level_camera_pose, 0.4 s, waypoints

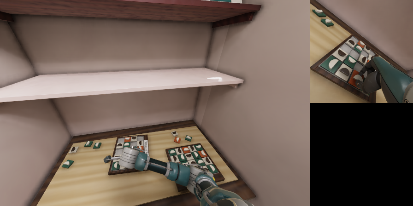R -141 624 377, 0 100 0, -12 0 99, 6, tips 16 31 124, 16 59 126, 7 45 63, -10 43 56, -22 42 51. Base. Camera 693, 0 49 87, 100 0 0
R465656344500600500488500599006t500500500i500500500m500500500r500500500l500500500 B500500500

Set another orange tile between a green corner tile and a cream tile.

R465658344498600502490497599000t501511497i501490496m500500501
